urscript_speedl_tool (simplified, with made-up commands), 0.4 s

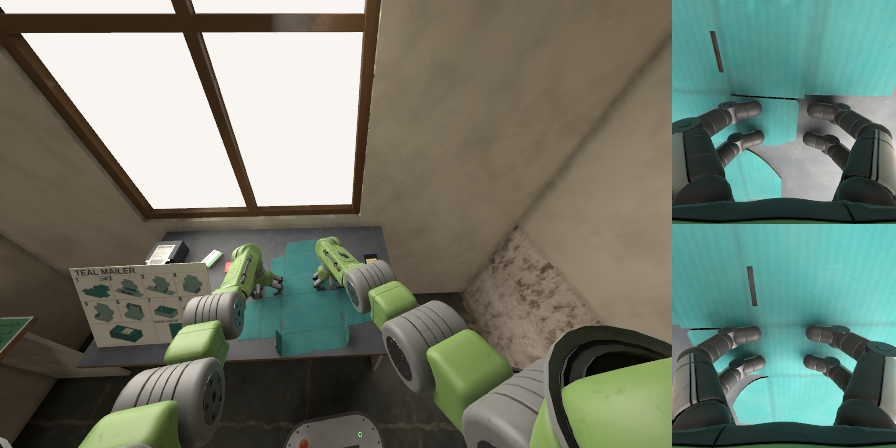R -25 864 497, 0 100 1, -99 0 -15, 43, tips 19 -30 130, 18 30 130, -18 29 130, -18 -29 130. L -280 865 465, 8 100 1, -99 9 -15, 44, tips 18 30 130, 18 -30 130, -18 -30 131, -18 30 130. Base. Camera 864, 0 70 71, 100 0 0

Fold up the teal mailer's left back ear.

right: speedl(in_tool([0.001, 0.000, -0.001, 0.00, 0.00, 0.00]), a=5)
right: rq_move(163)
right: set_thumb([0.000, 0.000, 0.000])
right: set_index([0.000, 0.000, 0.000])
right: set_middle([0.000, 0.002, -0.001])
right: set_ring([0.000, 0.000, 0.000])
left: speedl(in_tool([0.000, -0.013, 0.004, 0.00, 0.00, 0.00]), a=5)
left: rq_move(166)
left: set_thumb([0.000, 0.000, 0.000])
left: set_index([0.000, 0.000, 0.000])
left: set_middle([0.000, 0.000, 0.000])
left: set_ring([0.000, 0.000, 0.000])
set_base([0.000, 0.000, 0.000])
